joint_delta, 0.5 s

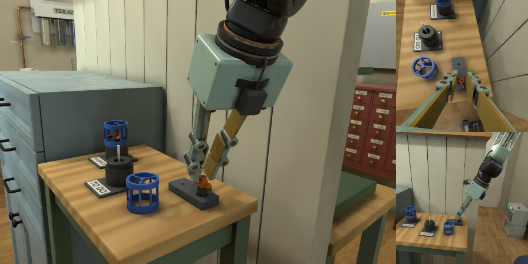R joints -17 39 117 -90 14 118, 824 166 72, 44 -11 -89, -24 -97 0, 23. Torso joints 166. Camera 434 516 276, 74 -63 -25, -64 -77 4

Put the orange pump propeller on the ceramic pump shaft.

R500500500500500500477
